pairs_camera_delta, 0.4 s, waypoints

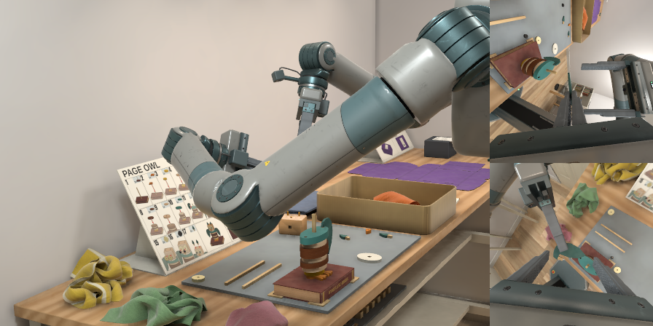R 121 4 1754, -19 97 -16, 2 17 99, 111. L 92 35 1721, 87 26 42, 15 -94 29, 4. Base. Camera 680, -3 -98 -20

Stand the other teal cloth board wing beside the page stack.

R: position x=+52 y=-17 z=+53 rotation rx=+1.4 ry=+11.1 rz=-7.5 | L: position x=+8 y=+5 z=-10 rotation rx=-30.6 ry=-24.4 rz=-9.6 grip=-4 | base forward=+0 left=+0 turn_left=+0.0
